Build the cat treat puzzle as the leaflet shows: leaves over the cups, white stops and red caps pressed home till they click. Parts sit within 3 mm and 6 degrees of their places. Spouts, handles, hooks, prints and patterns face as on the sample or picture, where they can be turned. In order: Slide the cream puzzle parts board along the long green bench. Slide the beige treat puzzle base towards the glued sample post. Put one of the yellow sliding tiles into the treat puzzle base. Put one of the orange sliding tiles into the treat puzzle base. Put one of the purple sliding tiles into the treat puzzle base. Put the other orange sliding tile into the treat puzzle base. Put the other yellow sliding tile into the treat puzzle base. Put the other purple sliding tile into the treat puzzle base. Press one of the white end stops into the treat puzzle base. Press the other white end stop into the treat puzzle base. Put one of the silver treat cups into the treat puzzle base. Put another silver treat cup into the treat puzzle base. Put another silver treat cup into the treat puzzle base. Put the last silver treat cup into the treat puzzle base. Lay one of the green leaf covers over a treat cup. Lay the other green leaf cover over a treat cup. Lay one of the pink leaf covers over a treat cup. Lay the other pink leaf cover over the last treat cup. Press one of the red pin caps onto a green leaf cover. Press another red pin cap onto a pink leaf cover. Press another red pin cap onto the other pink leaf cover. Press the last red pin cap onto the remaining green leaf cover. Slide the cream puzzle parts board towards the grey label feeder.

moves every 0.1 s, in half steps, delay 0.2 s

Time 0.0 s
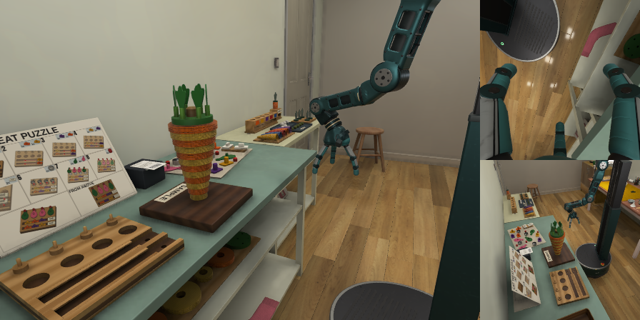C518 R588598526500600500425500567148t500416653i573542653m427542653e615514492

hold
R498498502500496500500t500503500i499500500m501500500
R492494503500488500500t500508503i489494504m511494504
R482488507500474500500t500502500i498499500m502499500
R473482512500458500500t500504501i494496502m506496502
R461476519500442500500t500513502i483490503m517490503
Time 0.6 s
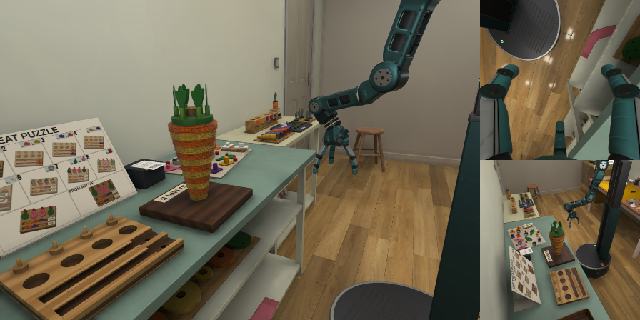C518 R586597527500600500420500560139t500421654i567539655m433539655e614513493

R453470519500430500500t500500499i500500499m500500499
R447466520500424500500t500507501i491495501m509495501
R443462518500422500500t500492497i511506496m489506496
R441462516502422500500t500494498
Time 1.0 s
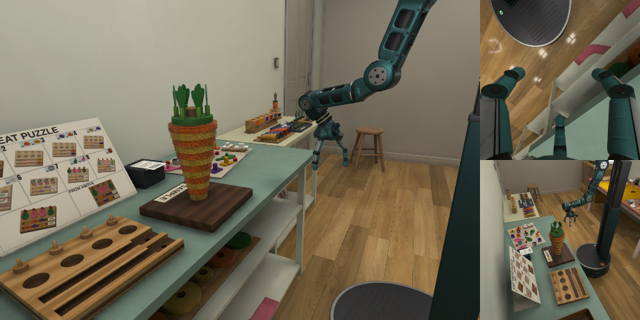C518 R577591531500600500401500516126t500426654i561535655m439535655e608512494

R439460514502422502500
R435460510502422502500
R430458509502422502500
R424454507500422504500
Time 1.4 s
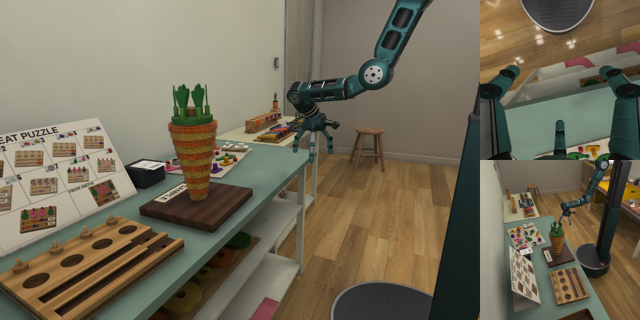C518 R564582534499600501408500461142t500420652i568539653m432539653e604511492

R422452503500424504500
R418450500500424504500
R412448498500422506500
R410448498500422506500
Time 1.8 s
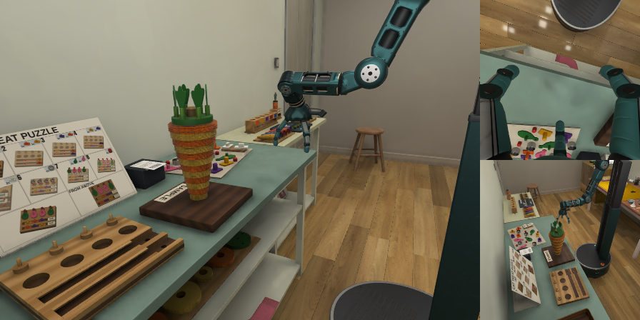C518 R548572534497600500442498418143t500420652i569540652m431540652e599510491

R410448496498422506500
R408446496498422506500
R408446496498422506500
R410446496496422504500
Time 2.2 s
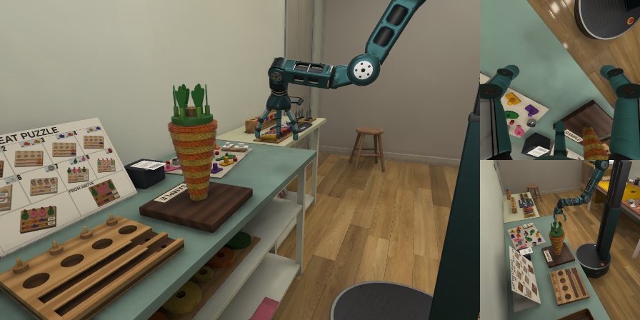C518 R528561533494600497495496400143t500420652i569540652m431540652e592507493

R410446496496422504500
R410446498496424504500
R412450498496426504500
R422454497496434502500
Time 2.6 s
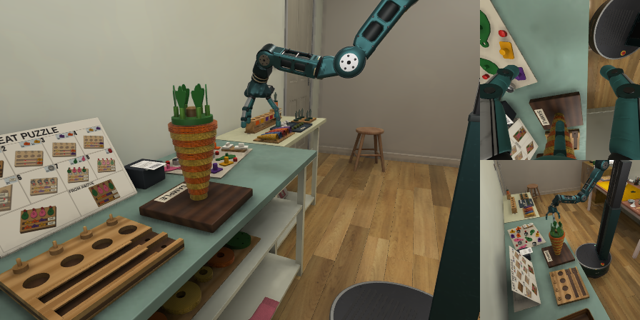C518 R509550532495599491549495413143t500420652i569540652m431540652e582500497

R436462498496446502500
R454472499496460502500
R470482500498474502500
R486490499498486500500
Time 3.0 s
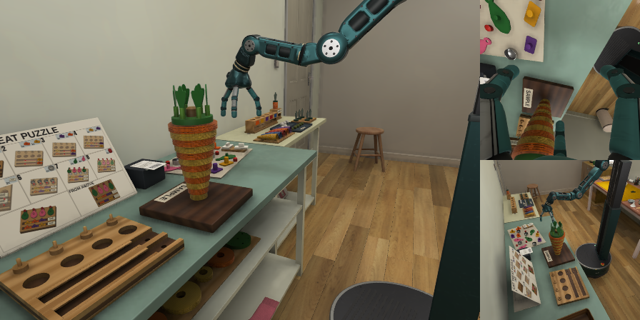C518 R495542532498599487579493440143t500420652i569540652m431540652e571489502

hold
hold
hold
hold
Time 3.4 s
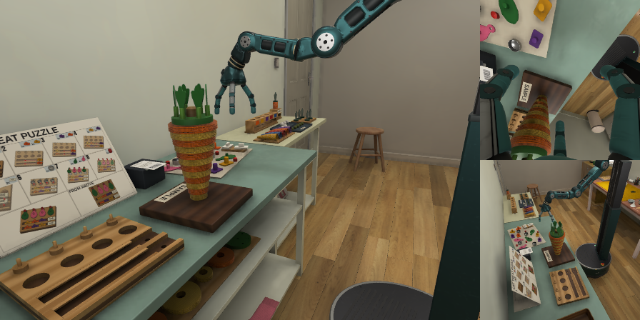C518 R494541532499599486583493445143t500420652i569540652m431540652e569487504

B500500497
B500500488
B500500475
R500500504 B500500462
B500500451
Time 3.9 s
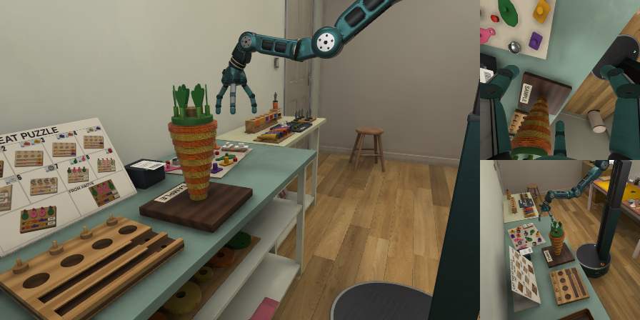C518 R496541536499599486581493442143t500420652i569540652m431540652e570487506

B500500441
R502500502 B500500433
B500500426
B500500422
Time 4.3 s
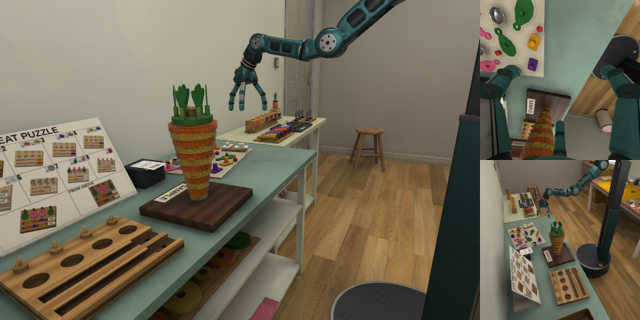C518 R509541560497599486571493430143t500420652i569540652m431540652e578487517

R502498500 B500500419
B500500419
B500500420
B500500424
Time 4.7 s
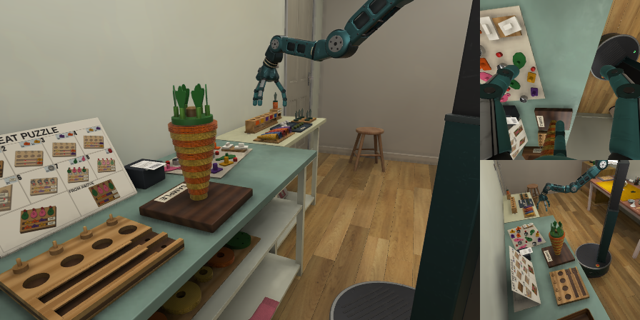C518 R535541588494599488553493415143t500420652i569540652m431540652e592487531

B500500429
B500500436
B500500445
B500500456
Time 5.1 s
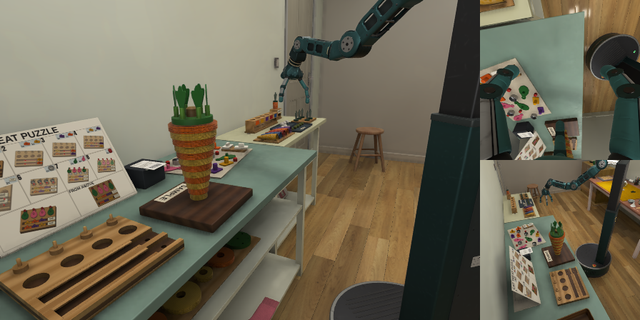C518 R563541607491599489534493406143t500420652i569540652m431540652e607487540

R498500498 B500500468
B500500480
R496500498 B501500493
R496500498 B507500506
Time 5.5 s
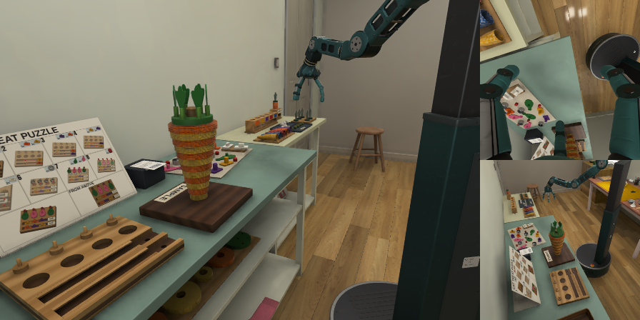C518 R578541615490599490525493403143t500420652i569540652m431540652e614487543

B519500520
B532501532
R497506508 B544502544
R495508510 B554503552
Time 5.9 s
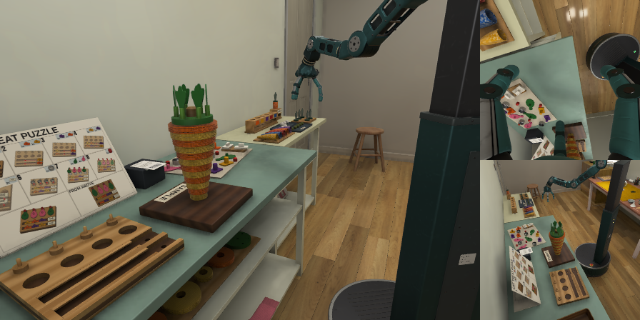C518 R570540617490599490529493404143t500420652i569540652m431540652e610487548

B561503558
B565504562
R498500498 B568504565
B567504564
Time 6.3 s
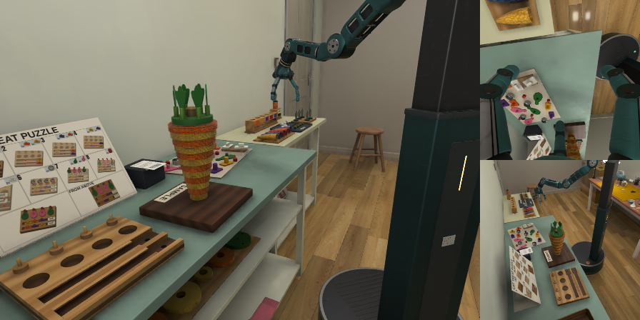C518 R541541628492599488544493411143t500420652i569540652m431540652e592487566

B562503559
B556503555
B548502546
B537502536
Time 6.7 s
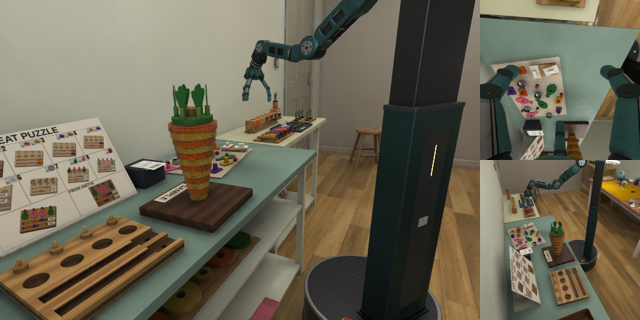C518 R508541633495599487559493420143t500420652i569540652m431540652e570487581

B525501524
R506494496 B512501511
R508494497
hold
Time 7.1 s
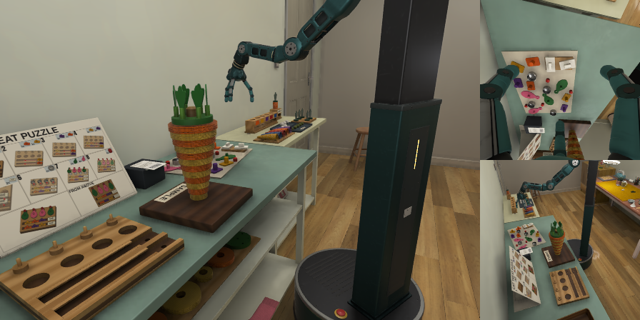C518 R493541634496599486565492425143t500420652i569540652m431540652e559487586

hold
hold
hold
hold
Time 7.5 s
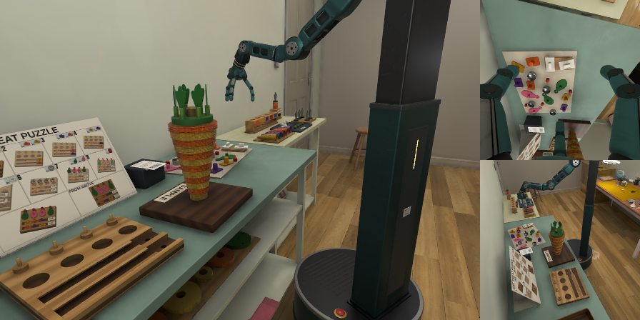C518 R495540634495599487565493424143t500420652i569540652m431540652e560487586

hold
hold
B500500500
R500504500
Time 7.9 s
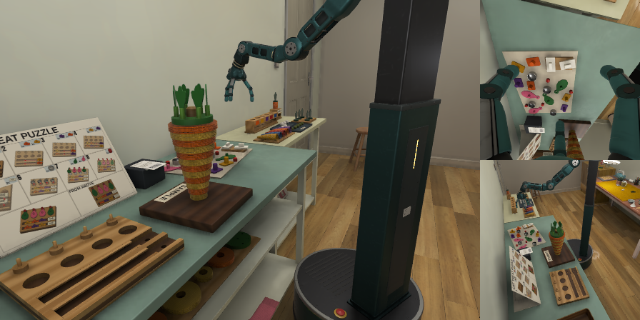C518 R494541634496599487565493424143t500420652i569540652m431540652e560487586

R500514500e500514500
R500528500e500530500
R500540500e500542500
R500546500e500544500
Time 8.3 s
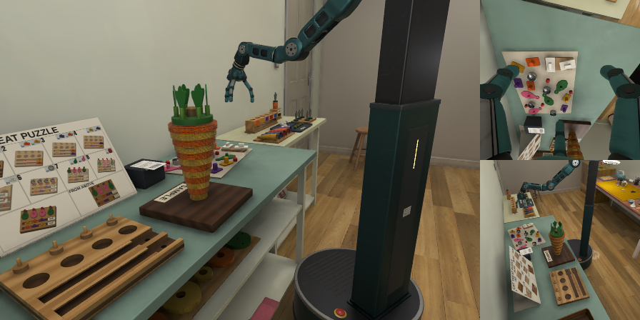C518 R495544634496599487565493424143t500420652i569540652m431540652e560490586

R500554500e500544500
R500550500e500542500
R500546500e500542500
R500538500e500542500
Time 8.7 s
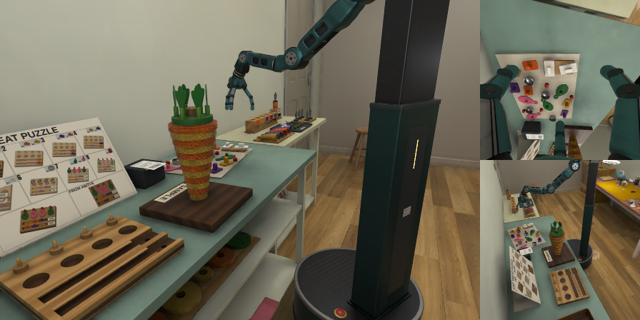C518 R495555634496599487565493425143t500420652i569540652m431540652e560499586

R500540500e500542500
R500542500e500542500
R500542500e500542500
R500542500e500542500
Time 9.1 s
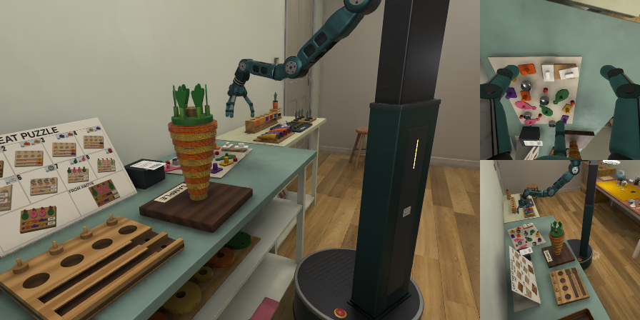C518 R494563634496599487565493424143t500420652i569540652m431540652e560507586

R500538500e500542500
R500540500e500542500
R500540500e500542500
R500544500e500542500
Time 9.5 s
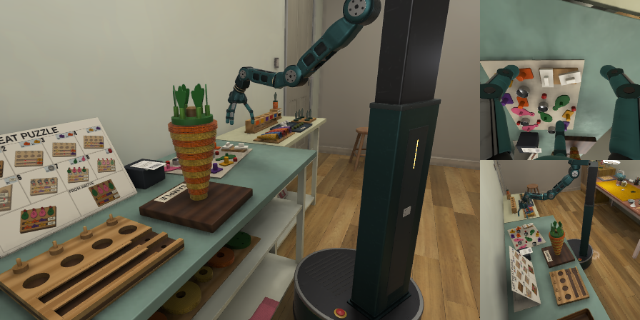C518 R494572634495599487565493424143t500420652i569540652m431540652e560516586

R500542500e500542500
R500542500e500542500
R500540500e500542500
R500536500e500542500
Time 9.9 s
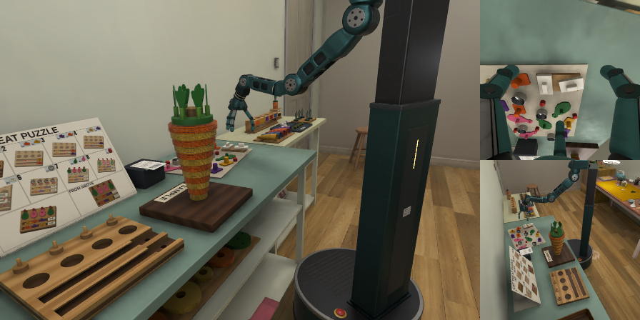C518 R494581634496599487565493424143t500420652i569540652m431540652e560525586

R500528500e500542500
R500518500e500528500
hold
hold
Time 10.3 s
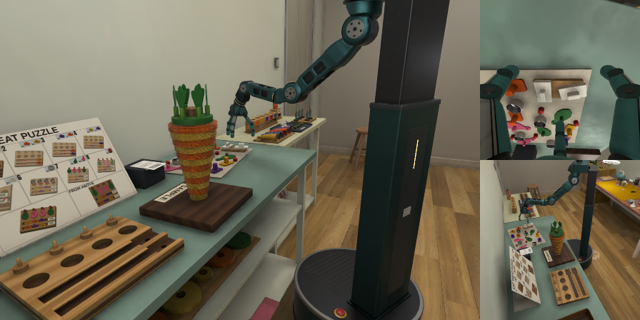C518 R494587634496599487565493424143t500420652i569540652m431540652e560533586

hold
hold
R498512498
R494524496
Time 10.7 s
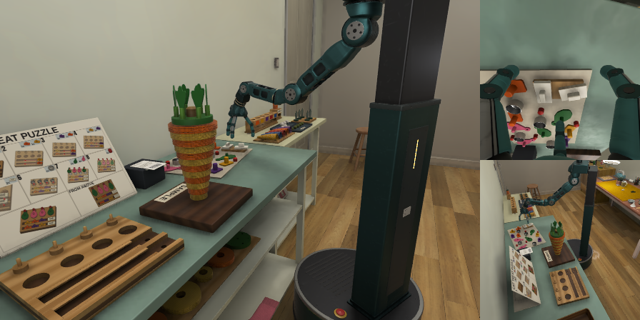C518 R494587634495599487565493424143t500420652i569540652m431540652e560533586

R492544495
R489558493500498500500
R493562490
R495552492
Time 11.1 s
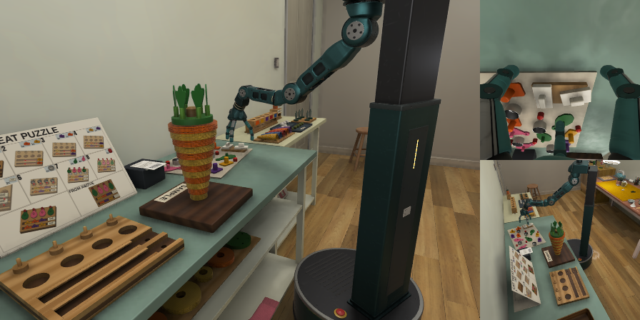C518 R493595633496599486566492425143t500420652i569540652m431540652e558532586

R498538496
R498524498
R500514498
R502512496500500500500
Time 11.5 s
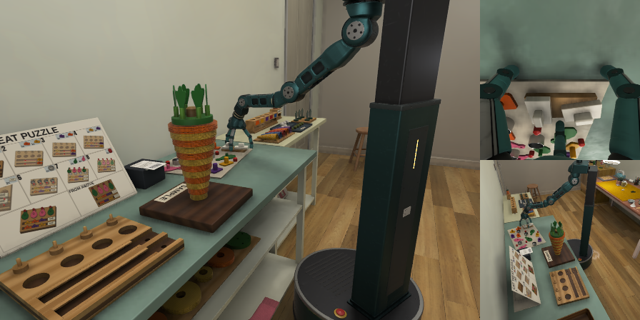C518 R492602632496599487566493425143t500420652i569540652m431540652e557530587

hold
hold
Rt500504500i496498501m502499500
Rt500510500i491495501m507496500
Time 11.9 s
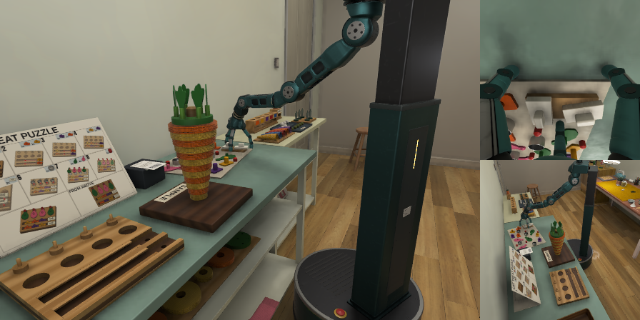C518 R492602632496599488566494425143t500420652i570540652m431540652e557530586

Rt500513501i488493501m510494500
Rt500512501i488493501m510494500
Rt500509501i487493501m510494500
Ri487493501m499501500
Rt500506500i487493501
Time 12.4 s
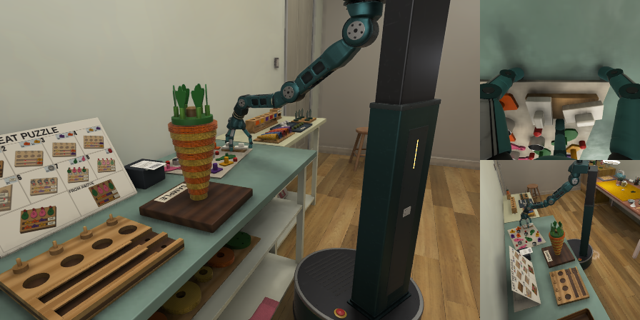C518 R492602632496599489566494425126t500430652i563537651m440535652e557531586

R504512498t500507500i487492501
Rt500508500i487493501
Rt500508500i487493501
Rt500508500i487493501
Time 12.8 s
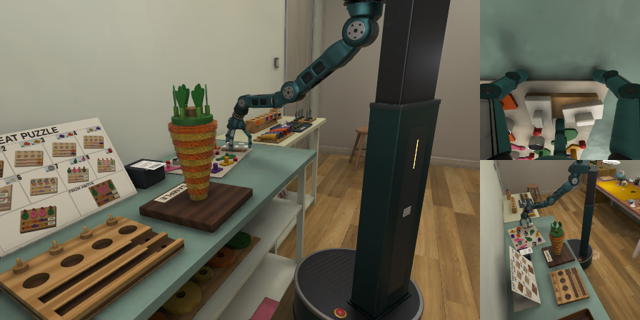C518 R492602632496599489566494425117t500435652i556532651m439535652e557530586

Rt500507500
Rt500506500i494497501
Rt500506501
Rt500506500
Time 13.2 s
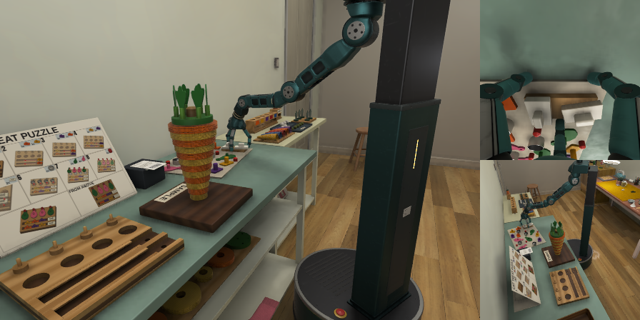C518 R492602632496599488566494425107t500443652i550529652m438536652e557530586

Rt500506500
Rt500506500
Rt500506500
hold
Rt500497500i493496500m507496501
Rt500506500i482489499m519489502
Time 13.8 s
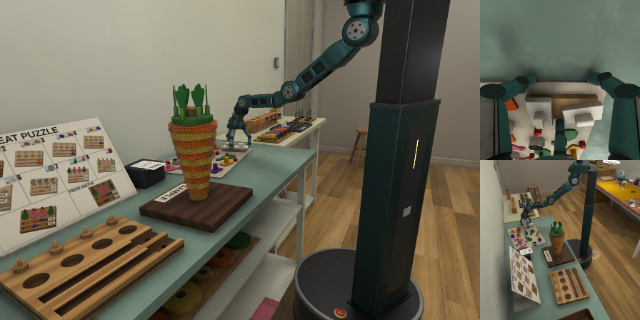C518 R492602632496599488565494425105t500448652i550529652m438536652e557530586

Rt500515498i471483495m531482500
R502512494t500519497i472484494m533481499
R507512489t500522496i471483492m537479497
R519512481496502500500m538478496
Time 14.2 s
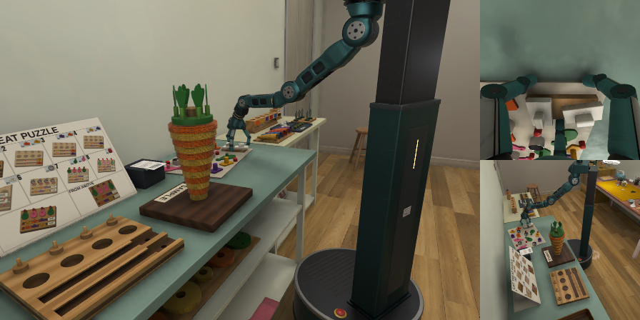C518 R492602632496599488566494425094t500452652i541524652m439535652e557531586

R534514468
R549516459498502498500t500512497i478487493
R565516452500504496500t500508499i482490495m531482497
R575516447500504496500t500503500i488493498m525485499
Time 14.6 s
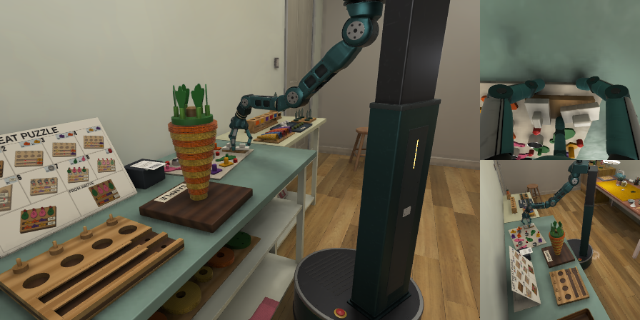C518 R497602628493599487564494424078t500463650i533519651m442533652e564539581

R580516444500504496500t500499501i493496499m521488500
R580516442500502494500t500497501i496498500m518490501
R578516443500502494500t500495501i498499500m515491501
R578516443500502496500t500495501i500500501m514492501
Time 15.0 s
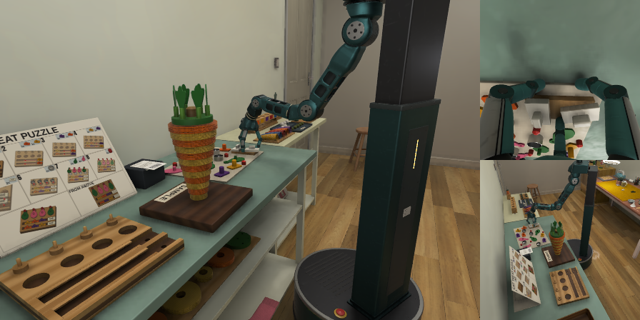C518 R511602618493599487561494421078t500463651i532519651m442533652e577551571

R578516445500502496500t500496501i501500501m512493501
R578516445t500496500i501501500m511494500
R576514445500500494500t500497500i502501500m510494501
R575514447t500497500
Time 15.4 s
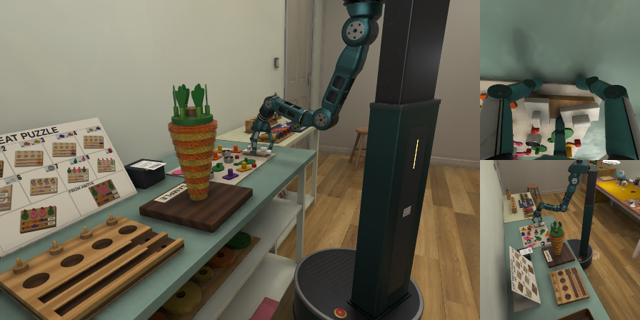C518 R525602608492599487558494419081t500458652i533519652m443533652e590558561

R575514449m509495501
R573514451i502501500
R575514449t500498501
R573514449t500499501i500500501
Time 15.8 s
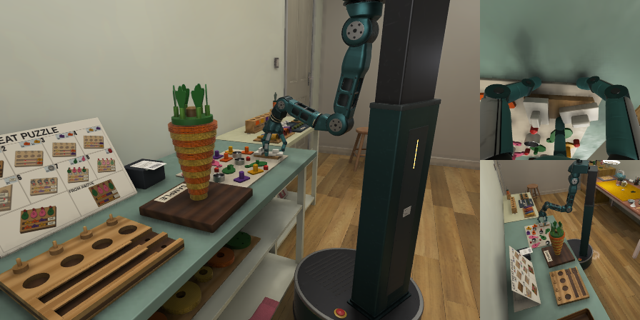C518 R538602599492599487557494418083t500456652i535520652m443533651e603561551

R573514449502496494500t500500501i498499500m511494501
R571514449t500501500i497498500m512493502
R565514454i498499500
R557514460t500499500i499499500m510494502
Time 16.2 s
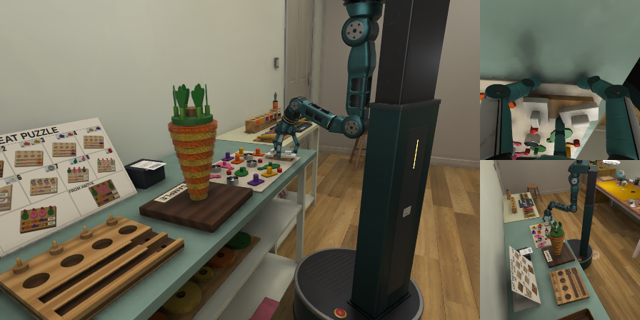C518 R551602590491599488556494417083t500456652i535520652m443533651e615561541

R546514471
R535512478i501500500m510494502
R521512485m509495502
hold
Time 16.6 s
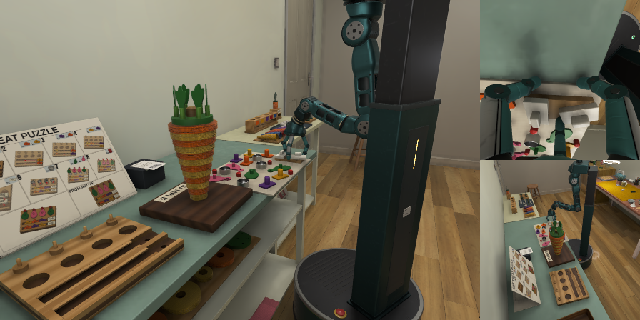C518 R559602584492599487556494418083t500456652i535520652m443533651e622560534

Ri499499500m510494502
Rt500501500m511494501
Rt500500501
Rt500492502i507504502m506497502
R508510495t500474503i523513503m495503503
R508508495t500466501i531518501m488507502
R510506495t500476499i534520498m487508501
